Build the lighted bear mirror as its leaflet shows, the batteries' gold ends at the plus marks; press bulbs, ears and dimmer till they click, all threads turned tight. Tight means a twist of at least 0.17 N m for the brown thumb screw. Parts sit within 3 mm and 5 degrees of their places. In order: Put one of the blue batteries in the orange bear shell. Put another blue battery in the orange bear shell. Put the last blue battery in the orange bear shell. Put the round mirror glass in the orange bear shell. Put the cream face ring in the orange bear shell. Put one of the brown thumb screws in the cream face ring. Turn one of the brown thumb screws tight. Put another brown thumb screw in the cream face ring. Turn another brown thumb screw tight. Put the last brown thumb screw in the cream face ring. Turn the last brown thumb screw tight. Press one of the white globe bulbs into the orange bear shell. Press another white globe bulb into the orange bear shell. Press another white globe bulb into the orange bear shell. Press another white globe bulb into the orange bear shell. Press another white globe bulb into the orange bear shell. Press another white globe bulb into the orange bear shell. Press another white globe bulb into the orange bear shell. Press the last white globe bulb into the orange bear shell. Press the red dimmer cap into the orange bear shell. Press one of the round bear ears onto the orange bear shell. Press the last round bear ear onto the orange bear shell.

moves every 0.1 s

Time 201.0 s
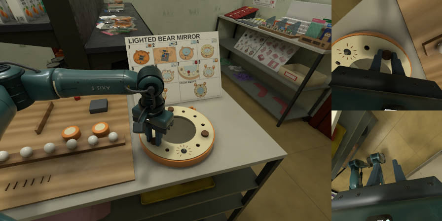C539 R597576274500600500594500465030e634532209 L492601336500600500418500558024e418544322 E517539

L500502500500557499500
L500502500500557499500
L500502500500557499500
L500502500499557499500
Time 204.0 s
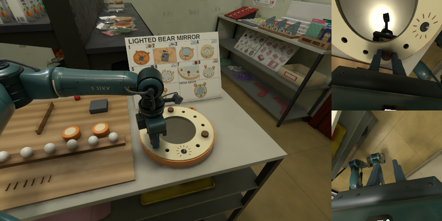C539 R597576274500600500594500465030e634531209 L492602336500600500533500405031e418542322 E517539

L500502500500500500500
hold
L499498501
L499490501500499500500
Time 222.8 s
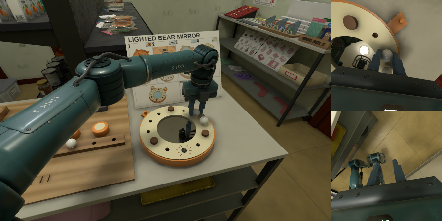C539 R597575274500600500594500465030e634531209 L530599368500600500598500522028e467541325 E517539

L501495498
hold
hold
hold
L500500499
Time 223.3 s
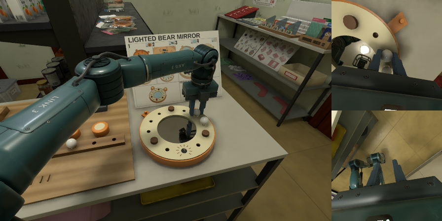C539 R597575274500600500594500465030e634531209 L530598367501600500598499522028e467541325 E517539

L501502498500500500514
hold
hold
hold
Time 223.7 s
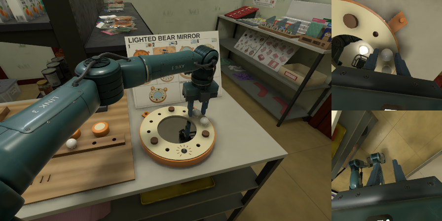C539 R597575274500600500594500465030e634531209 L530599367501600500598499522042e467542326 E517539

L500500500
L500488500
L497476499
L481477493
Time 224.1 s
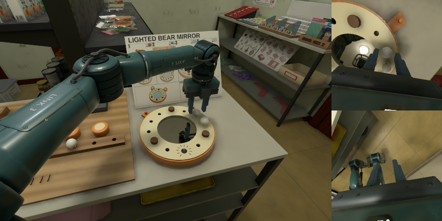C539 R597575274500600500594500465030e634531209 L530594367501600500598499522042e466539326 E517539

L463486487499500500503
L449495483
L443498480
L439499478
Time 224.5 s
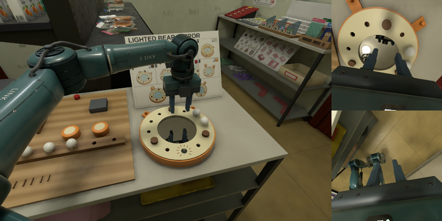C539 R597575274500600500594500465030e634531209 L510590360501600500598499522045e442537328 E517539

L440499478
L440500478e439497483
L440500478
L440500478
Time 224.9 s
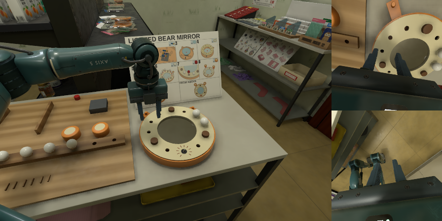C539 R597576274500600500594500465030e634531209 L485590351501600501598499522045e415537321 E517539

L439500478
L441500479499501500500
L440500479
L440500479
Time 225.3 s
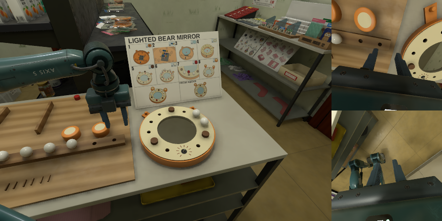C539 R597576274500600500594500465030e634531209 L459589342501600501598499521045e393538305 E517539

L441499479
L442500479
L445503480
L458509485
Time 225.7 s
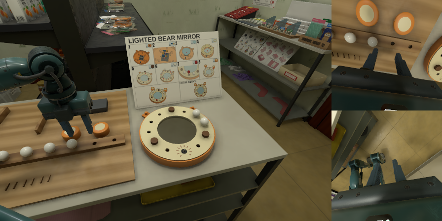C539 R597576274500600500594500465030e634531209 L434590333501600501598499521045e378540283 E517539

L472513491
L487510496
hold
L500501500
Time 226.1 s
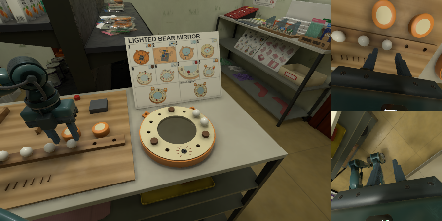C539 R597576274500600500594500465030e634531209 L426593331501600500598499521045e375541276 E517539

hold
hold
hold
L498505505
L496510510
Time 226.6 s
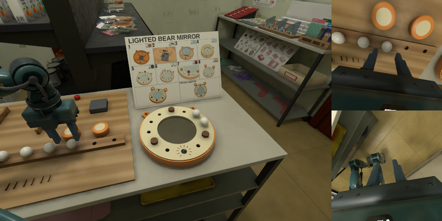C539 R597576274500600500594500465030e634531209 L426595332501600500598499521045e375541276 E517539

L497515508
L499518504
L500516501
L500513500
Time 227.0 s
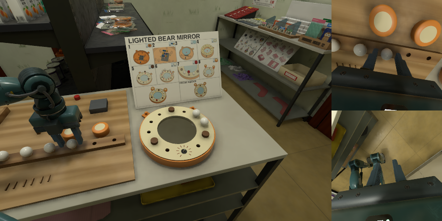C539 R597576274500600500594500465030e634531209 L425602334500600500598500521045e375541278 E517539

L500507500
hold
hold
L500500500500499500460
L500500500500500500460
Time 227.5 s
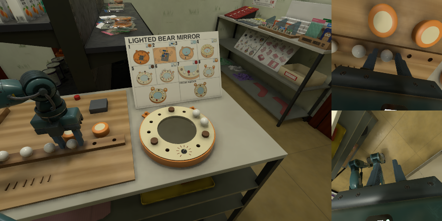C539 R597576274500600500594500465030e634531209 L425603334501600500598499521045e375541278 E517539

L500500500500500500460
hold
hold
hold
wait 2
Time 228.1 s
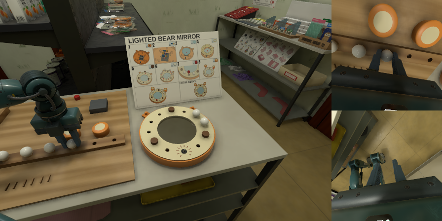C539 R597576274500600500594500465030e634531209 L425603334501600500598499522028e375541278 E517539

L500484500
L503470502
L519471508
L536480516
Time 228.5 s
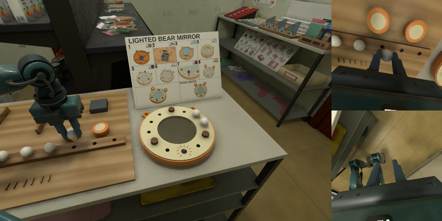C539 R597576274500600500594500465030e634531209 L428594335501600500598499522028e376541281 E517539

Re500501500 L550488523e527494550
L557494526e534493553
L560497527500500500500e541492552
L560500526
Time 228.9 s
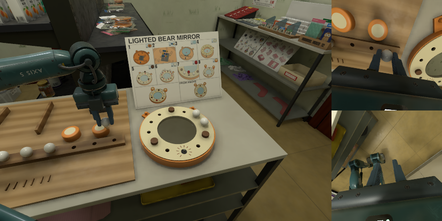C539 R597576274500600500594500465030e634531209 L455590347500600499598500522028e391538303 E517539

L560499527
L561498527
L562498527501500500500
L561499527
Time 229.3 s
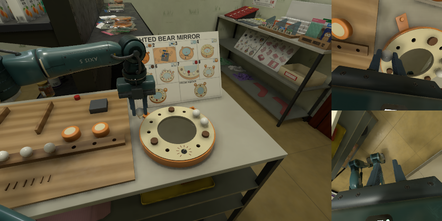C539 R597576274500600500594500465030e634531209 L482589359500600499598500522028e414537320 E517539

L561499528
L561499528
L560499528
L557501527
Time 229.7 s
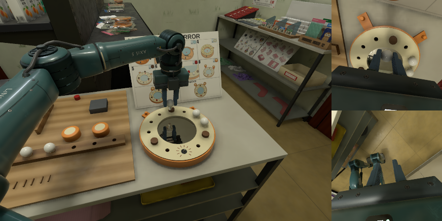C539 R597576274500600500594500465030e634531209 L508589370500600498598500522028e443537328 E517539

L544508521
L529514514
L514511508
hold
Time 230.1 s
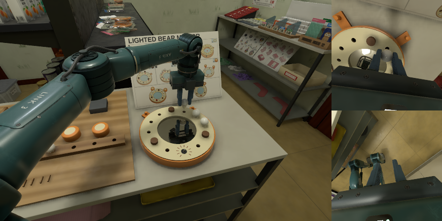C539 R597576274500600500594500465030e634531209 L519593375500600499598500522028e462539327 E517539

L499500501501500500500
hold
hold
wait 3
L500501500
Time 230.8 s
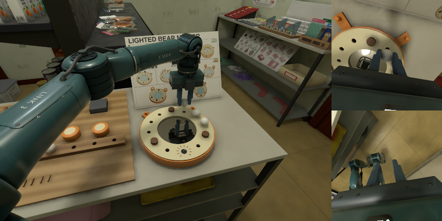C539 R597576274500600500594500465030e634531209 L519593375500600499598500522028e461539327 E517539

hold
hold
hold
L501503499
L503507498
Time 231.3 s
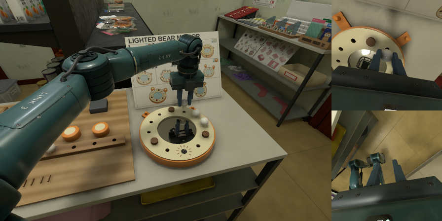C539 R597576274500600500594500465030e634531209 L519594375500600499598500522028e461539327 E517539

L502508498
L501507499
L500506500
L500505500
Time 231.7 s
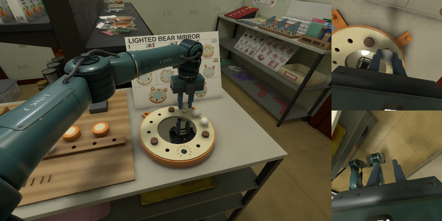C539 R597576274500600500594500465030e634531209 L519597375500600499598500522028e462541327 E517539

L500505500
L500504500
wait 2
L500500500
hold
L500501500
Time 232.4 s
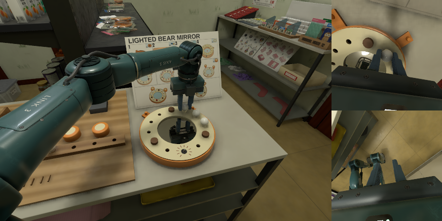C539 R597576274500600500594500465030e634531209 L519598375500600499598500522028e462542327 E517539

L500504500
L500508500
L500511500
L500514500
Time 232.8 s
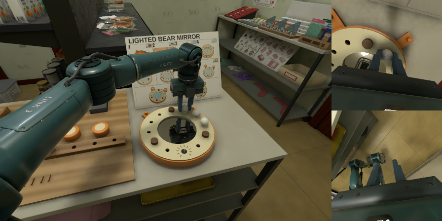C539 R597576274500600500594500465030e634532210 L519600375500600500598500522028e462542327 E517539

L500515500
L500513499
L500505500
L500497500
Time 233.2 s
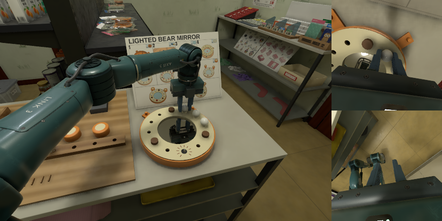C539 R597576274500600500594500465030e634532210 L519600375500600500598500522028e462543327 E517539

L500495500
hold
hold
hold
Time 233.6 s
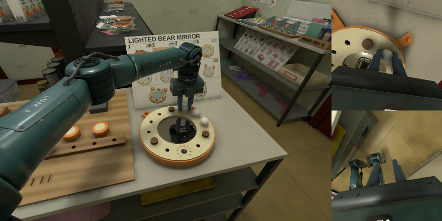C539 R597576274500600500594500465030e634531209 L519599375501600500598500522028e461542327 E517539

hold
L500500500500500500500
L500502500500500500514
L500502500
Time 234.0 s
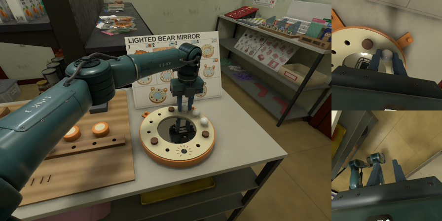C539 R597576274500600500594500465030e634531209 L519600375501600499598499522030e462542327 E517539

hold
hold
L500499500
L500488500
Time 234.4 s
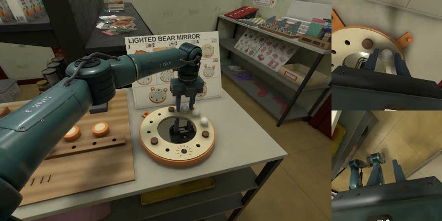C539 R597576274500600500594500465030e634531209 L519599375501600500598499522042e462542327 E517539

L497477498
L480477491
L460486483500500500503
L446494477
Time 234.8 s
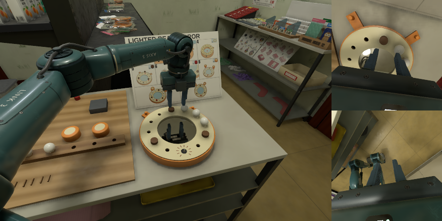C539 R597576274500600500594500465030e634532209 L511591371501600500598499522042e449538328 E517539

L440498473e428497493
L437499472498500500500e430496486
L437500472
L437500472
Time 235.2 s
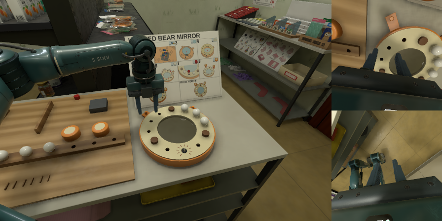C539 R597575274500600500594500465030e634531209 L482590359501600500598499522045e420536322 E517539

L437499472499500500500
L437499472
L438500472
L438500472
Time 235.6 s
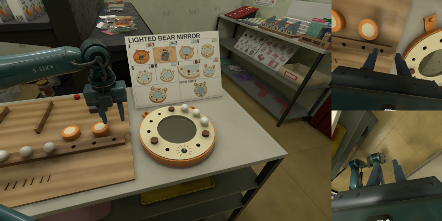C539 R597575274500600500594500465030e634531209 L455589347501600501598499522045e395538307 E517539

L438500473
L437499473
L438499473
L439500474500500500500
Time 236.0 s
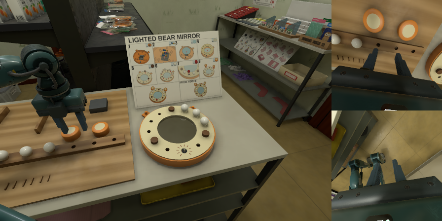C539 R597575274500600500594500465030e634531209 L428589335501600501598499522045e378540284 E517539

L441503475
L454509480
L470514487
L486510494
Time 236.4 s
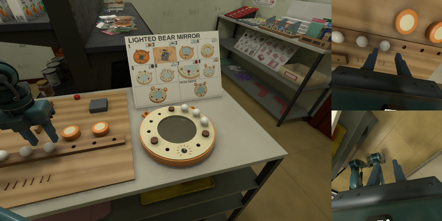C539 R597575274500600500594500465030e634531209 L411593328501600501598499522045e371541264 E517539

L495504498
hold
hold
L498509505
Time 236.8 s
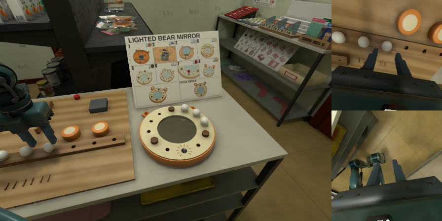C539 R597575274500600500594500465030e634531209 L410594328501600500598499522045e371541263 E517539

L497519508500501500500
L498522506
L499519502
L499511500
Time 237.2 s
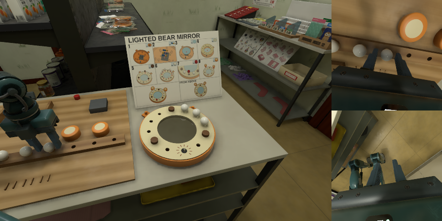C539 R597575274500600500594500465030e634531209 L409602330501600500598499521045e372541265 E517539

hold
L500500500
L501500500500500500460
L500500500500500500460
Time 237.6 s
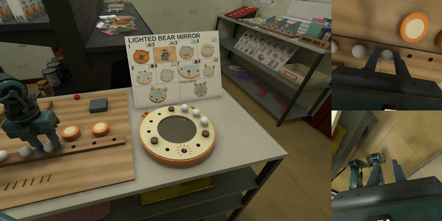C539 R597575274500600500594500465030e634531209 L409603330501600500598499521035e372541265 E517539

L500500500500500500461
hold
hold
hold
L500485500
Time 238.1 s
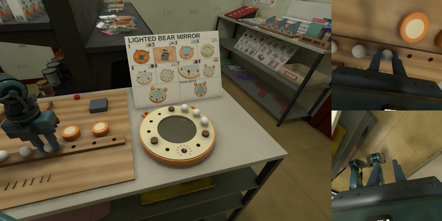C539 R597575274500600500594500465030e634531209 L409603330501600500598499521028e372541265 E517539

L504470501500501500500
L521470501500502500500
L540479501499504500500
L555489501499506500500
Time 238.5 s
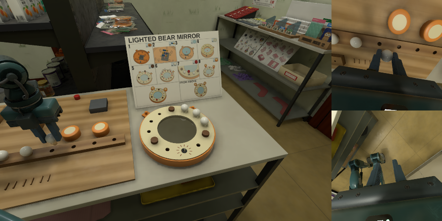C539 R597575274500600500594500465030e634531209 L418591330501600500598499518028e373541270 E517539

L563495500500508500500
Re500501500 L566498500500509500500e522494550
L567498500500509499500e528491552
L568497501500510499500
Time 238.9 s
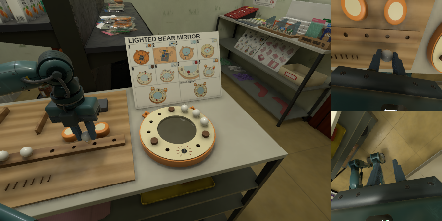C539 R597576274500600500594500465030e634532209 L446590331500600500600500505028e382539291 E517539

L567499500500510499500
L567499501500510499500
L567498501500510500500e552495545
L567498501500510500500e558493540
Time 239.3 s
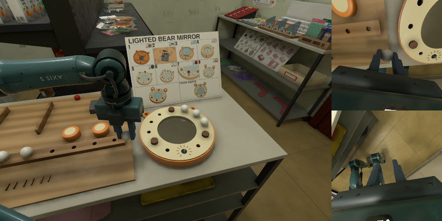C539 R597576274500600500594500465030e634532209 L476590331500600500600500490028e403537313 E517539

L567498501500510499500e559495533
L566499501500510499500e560496526
Re500499499 L566499502501510499500
L567499502501509500500
